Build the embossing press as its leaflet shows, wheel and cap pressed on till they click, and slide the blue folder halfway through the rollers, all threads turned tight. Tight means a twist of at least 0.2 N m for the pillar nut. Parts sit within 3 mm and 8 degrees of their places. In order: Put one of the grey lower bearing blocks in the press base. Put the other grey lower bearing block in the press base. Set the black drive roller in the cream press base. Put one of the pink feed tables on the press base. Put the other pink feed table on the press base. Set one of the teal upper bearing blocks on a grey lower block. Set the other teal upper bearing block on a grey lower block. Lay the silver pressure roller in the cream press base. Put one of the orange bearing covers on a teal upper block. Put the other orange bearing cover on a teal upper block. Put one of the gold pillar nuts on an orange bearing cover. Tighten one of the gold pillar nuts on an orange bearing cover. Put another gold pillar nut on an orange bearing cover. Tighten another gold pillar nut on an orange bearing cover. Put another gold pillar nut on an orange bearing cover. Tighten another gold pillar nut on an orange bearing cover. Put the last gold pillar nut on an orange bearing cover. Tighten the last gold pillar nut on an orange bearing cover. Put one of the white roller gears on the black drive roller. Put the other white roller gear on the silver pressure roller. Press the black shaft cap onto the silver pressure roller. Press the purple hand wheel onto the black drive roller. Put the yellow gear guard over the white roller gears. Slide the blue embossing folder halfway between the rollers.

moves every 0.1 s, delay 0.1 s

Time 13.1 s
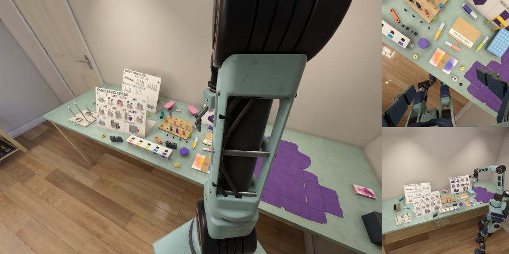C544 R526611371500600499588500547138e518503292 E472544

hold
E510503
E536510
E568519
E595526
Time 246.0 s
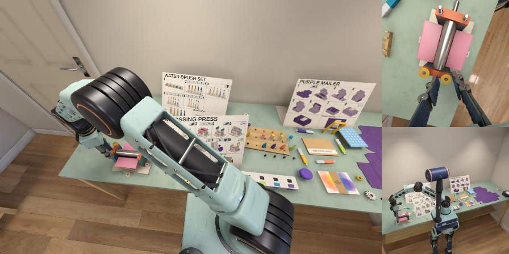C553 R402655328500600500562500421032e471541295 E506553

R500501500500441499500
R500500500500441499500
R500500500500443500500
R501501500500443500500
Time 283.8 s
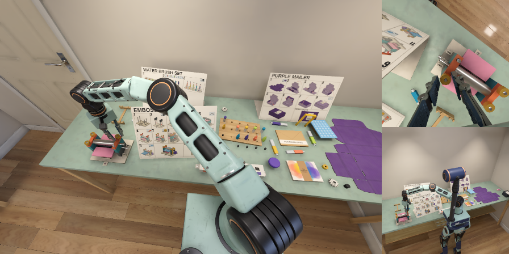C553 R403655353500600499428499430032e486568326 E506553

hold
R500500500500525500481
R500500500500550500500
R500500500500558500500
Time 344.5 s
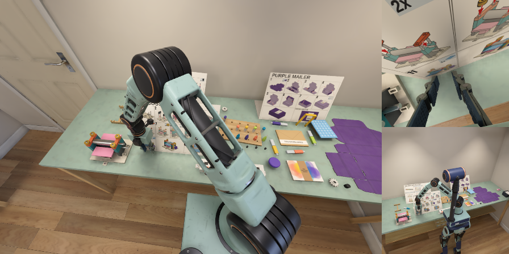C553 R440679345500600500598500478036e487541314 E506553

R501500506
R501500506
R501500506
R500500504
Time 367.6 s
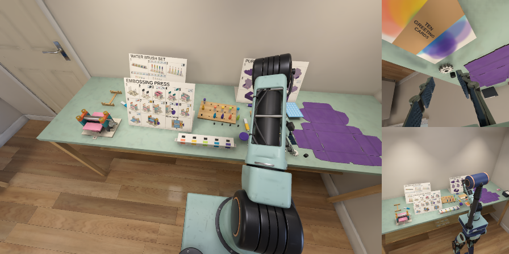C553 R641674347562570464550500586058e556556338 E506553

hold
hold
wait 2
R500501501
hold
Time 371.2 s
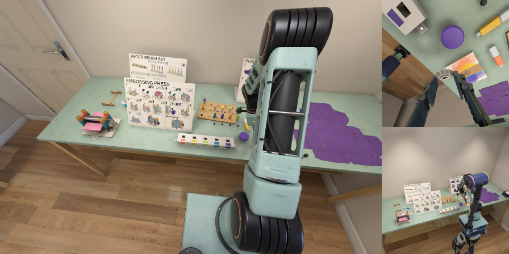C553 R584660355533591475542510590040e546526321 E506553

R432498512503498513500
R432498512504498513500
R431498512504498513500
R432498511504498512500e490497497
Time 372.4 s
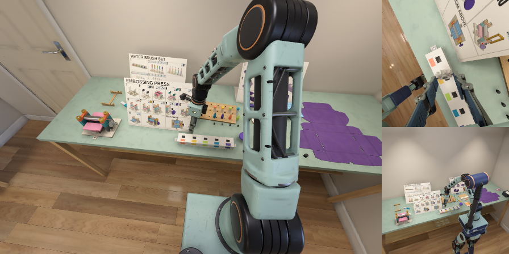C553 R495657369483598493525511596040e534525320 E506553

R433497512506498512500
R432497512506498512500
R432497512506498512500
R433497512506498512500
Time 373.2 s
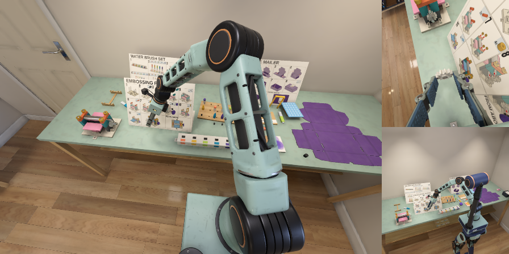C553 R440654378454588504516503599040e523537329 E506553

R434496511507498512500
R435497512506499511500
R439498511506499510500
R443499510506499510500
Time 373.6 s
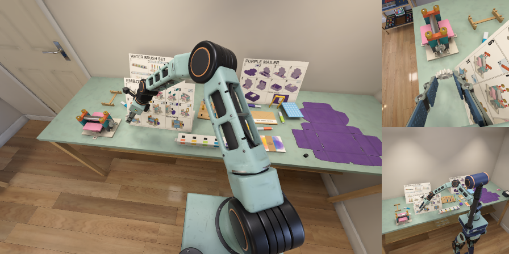C553 R411652383440579510513497599040e513548333 E506553

R456503508505499508500
R471509506
R485510504
R495506502
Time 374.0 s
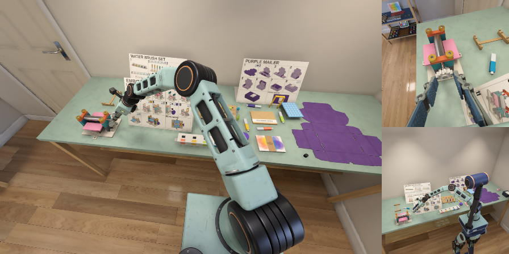C553 R392653386432572513511493599040e504560334 E506553

hold
hold
hold
R500510500496500501500
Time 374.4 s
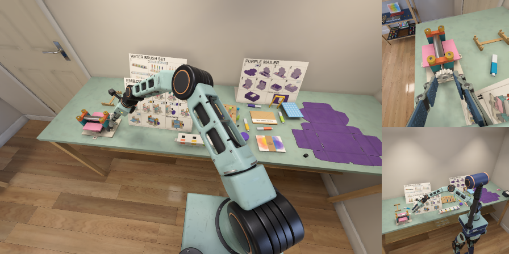C553 R390655386432572514512492599040e503562334 E506553

R499519500492499502500
R496522501491499502500
R494517500492499501500
R495509499496500501500
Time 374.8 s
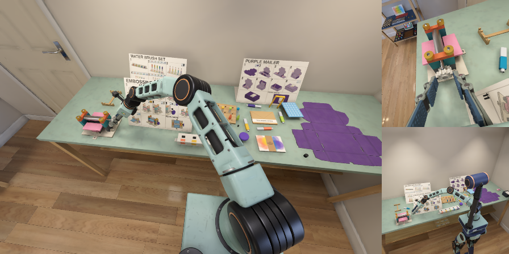C553 R389662386430572505511503599040e502571337 E506553

hold
hold
hold
hold
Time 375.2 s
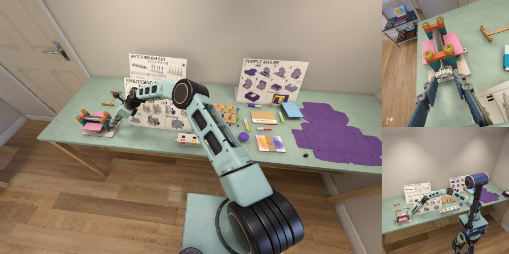C553 R388663386430571504511506599040e501575337 E506553

R499500500
R497500500499500500500
hold
R499500501
R498499501
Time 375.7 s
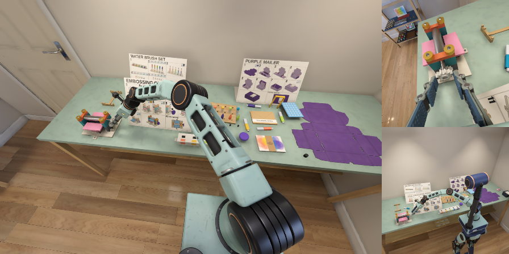C553 R388663386430571503511506599040e500575337 E506553

R495500501
R494501500
R494500500
R494500500
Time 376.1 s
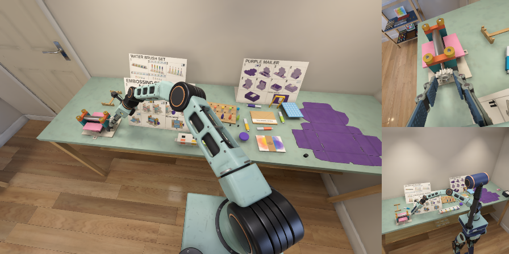C553 R385663387430571503511507599040e498577336 E506553

R494500501
R495500500
R495500500
R494500500
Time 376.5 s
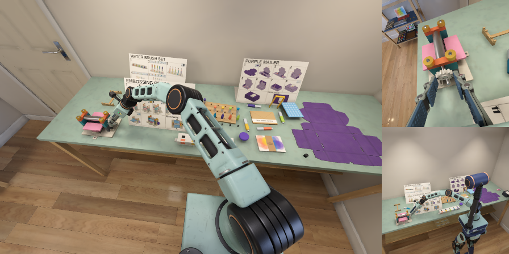C553 R383663387430571503511506599040e496578335 E506553

R494500501
R494500500
R495500500
hold
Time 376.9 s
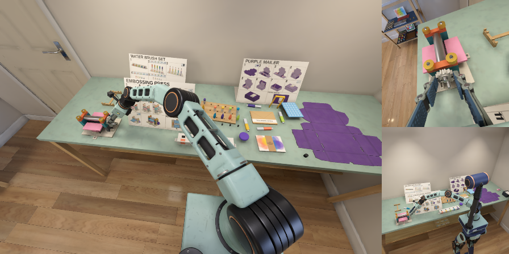C553 R381663387430571503511506599040e494580334 E506553

hold
hold
R500500500500499500512
hold
hold
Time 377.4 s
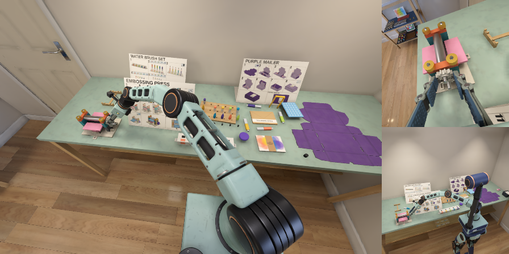C553 R380663387430571503510506599047e493581334 E506553

hold
hold
hold
R508493500
R520487499499501499500
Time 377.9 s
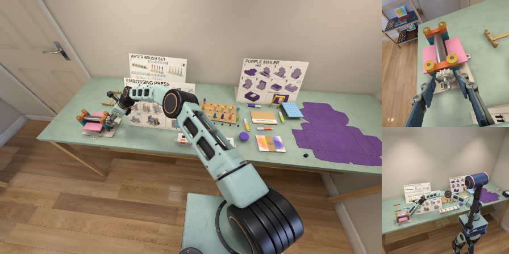C553 R381663387430571503510506599052e493581334 E506553

R538487496497501496500
R553495492495501493500e530460505
R562499491494502491500
R565501490493502490500
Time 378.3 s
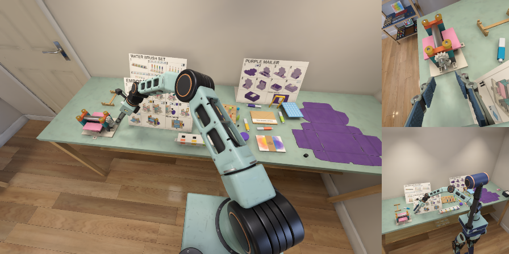C553 R403659384436577501514511598052e508562337 E506553

R567502490492502490500
R567502490492502490500
R567501489492501490500
R566501489493501489500
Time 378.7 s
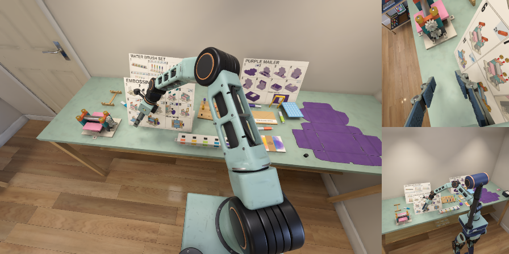C553 R428659381446584495519518597052e518552336 E506553

R567502490493502489500
R567502489493503489500
R566501489493502490500
R566501490493502489500
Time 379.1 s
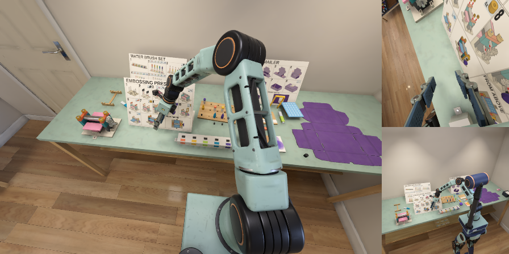C553 R457660376459591489526523594052e529541332 E506553

R566501490493502489500
R566501489494502489500
R567502490494503489500
R566501490494503489500
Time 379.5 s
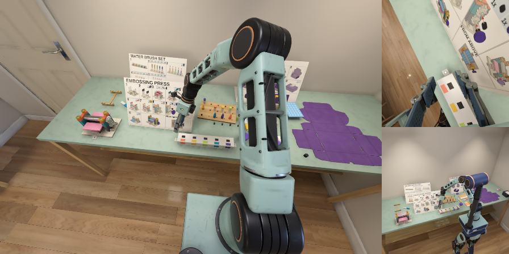C553 R490660371475595481535527590052e539534328 E506553

R566501490494502489500
R566501489494502489500
R567501490494503489500
R567501490495503488500
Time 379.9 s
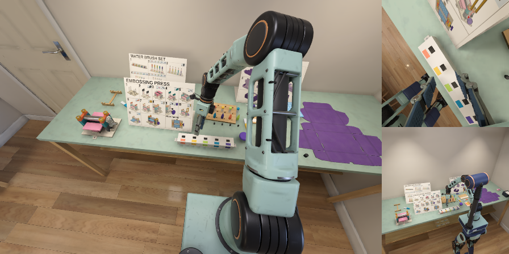C553 R515661367487596475542528587052e543531326 E506553

R567501490495502488500
R566501490495502489500
R567501490495503489500
R567501490496503488500e505503502
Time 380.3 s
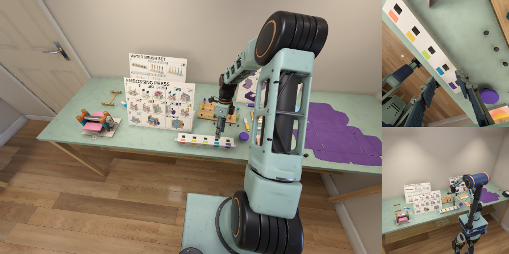C553 R548661362503595468551526582052e549531324 E506553

R566501489496502488500
R566501490496502488500
R566501490496503488500
R567500490496503488500
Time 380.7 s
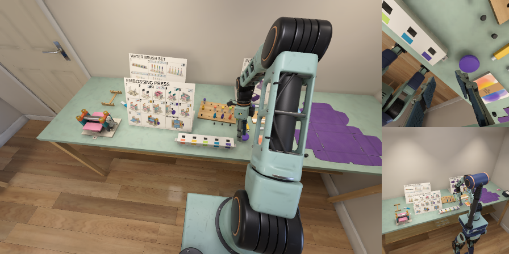C553 R574662358515592463557522579052e552532325 E506553

R566500490497502488500
R566501490497502488500
R566501490497502488500
R566500490497502488500
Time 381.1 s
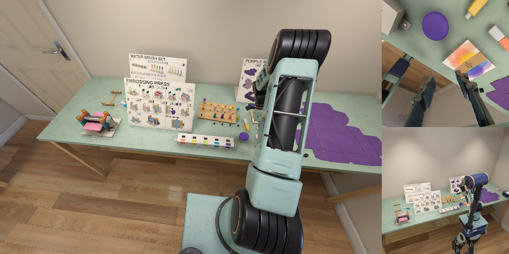C553 R603662354529586457564516575052e557537328 E506553

R565500490497502488500
R566501490497501488500
R566502491498501488500
R565504491498501488500
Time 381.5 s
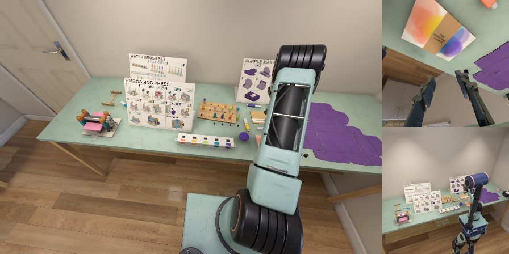C553 R632662349541578452568508572052e564546331 E506553

R557512492498501489500
R547520493499501491500
R530523493500500494500
R515520493
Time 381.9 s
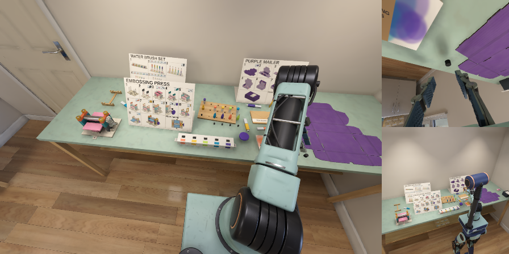C553 R655668345550570449571501570052e573560334 E506553

R504512497
hold
hold
hold
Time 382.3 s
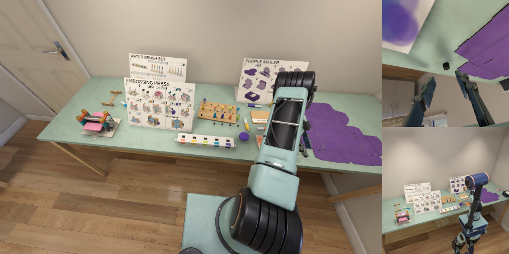C553 R658672344551569449571500571052e575565335 E506553

R503506502500499500483
R506512503
R508516498
R510517492500500501500
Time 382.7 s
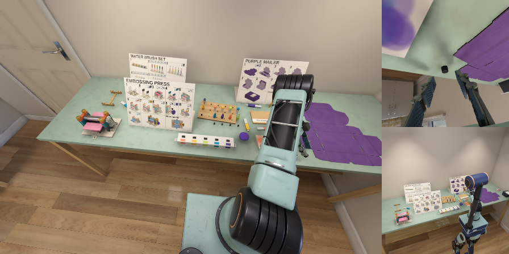C553 R659676345551569449570500571052e576567335 E506553

R509514491
R507509494
R504504497
hold
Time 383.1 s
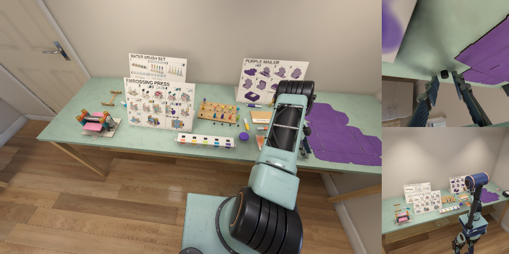C553 R663681341551570449570500571035e579572334 E506553

hold
hold
R499500501500500500475
hold
R500500500
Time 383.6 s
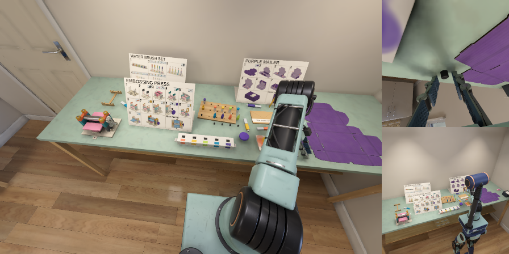C553 R663681341551570450570500571033e579572334 E506553

hold
hold
hold
R500498500
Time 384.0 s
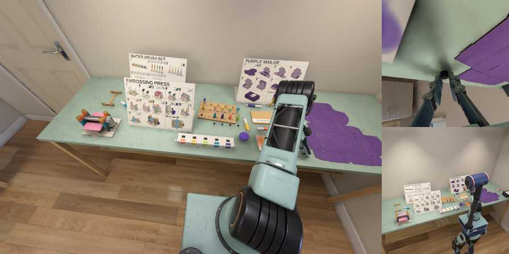C553 R663681341551570450570500571018e579572334 E506553

R499489500
R497477501
R484466503501499503500
R468462505501499506500
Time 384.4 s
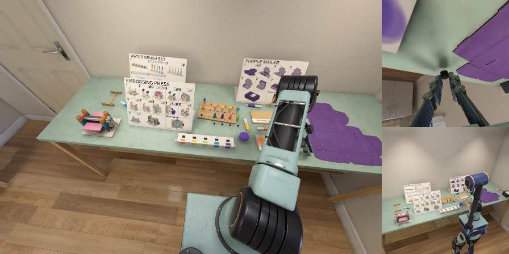C553 R661674342551570450570500572018e578568334 E506553

R451469507501499508500
R439481509501499510500
R434491511502499512500
R432496511503499513500
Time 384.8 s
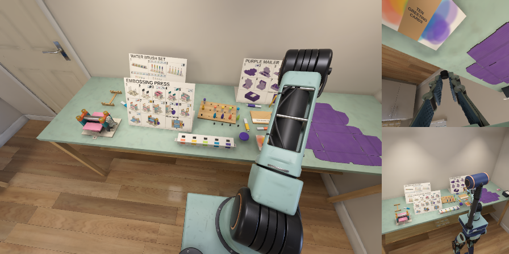C553 R639662345543578454567506574018e569548330 E506553

R432499511503498513500
R433499511502498512500
R432499511503498512500
R432499511503498512500
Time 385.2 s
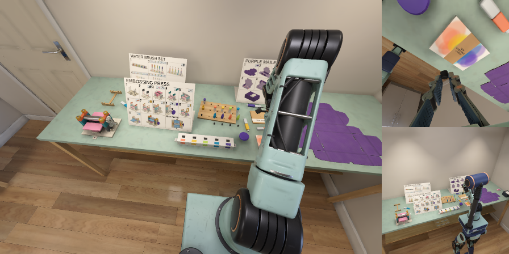C553 R610661350531586459562514577018e562537326 E506553

R432499511503498512500
R433500512503498512500
R431500512504497513500
R431499512504497513500
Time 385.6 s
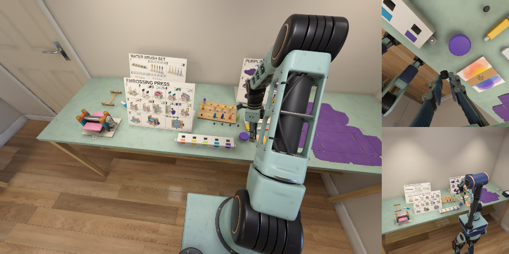C553 R580661354517592465556520580018e556531323 E506553

R433499512504497512500
R432499512505497512500
R432499511505498512500
R432498511505498512500
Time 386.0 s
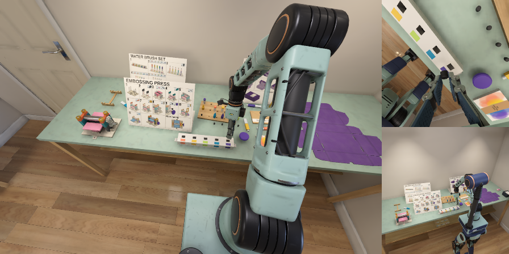C553 R550660359502596472548524585018e551527321 E506553

R433499511505497511500e488499502
R432499512505497511500e487501503
R432499512505497511500
R434498511505497511500
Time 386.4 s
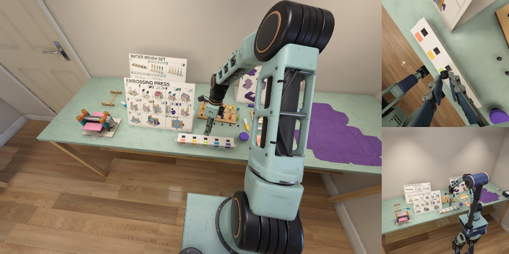C553 R521659364488597478540525588018e546526321 E506553

R433498512506497511500
R432498512506497511500
R433498512506497511500
R434499511507497511500
